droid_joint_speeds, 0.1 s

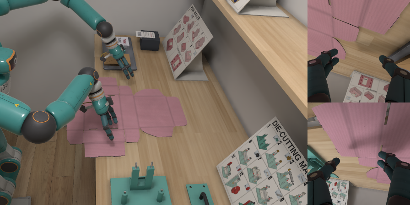R joints 77 44 -66 99 50 -93 -17, 546 -149 880, 39 -21 -90, 11 98 -18, 92, tips 0 -55 145, 12 55 147, -12 54 146. L joints 93 61 -92 87 75 -50 -17, 631 241 897, 46 -5 -89, -25 95 -18, 99, tips 0 59 145, 12 -57 147, -12 -57 146. Torso joints 471. Base. Camera 470 -1025 1723, 20 76 -62, 98 -15 13

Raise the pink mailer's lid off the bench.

[-0.12, 0.00, 0.12, 0.44, 0.03, -0.04, 0.34, 0.27, 0.000, 0.000, 0.000, 0.000, 0.000, 0.000, 0.000, 0.000, 0.000, -0.22, 0.13, 0.26, -0.11, 0.47, 0.44, -0.24, 0.21, 0.000, 0.000, 0.000, 0.000, 0.000, 0.000, 0.000, 0.000, 0.000, 0.000, 0.000, 0.000, 0.00]
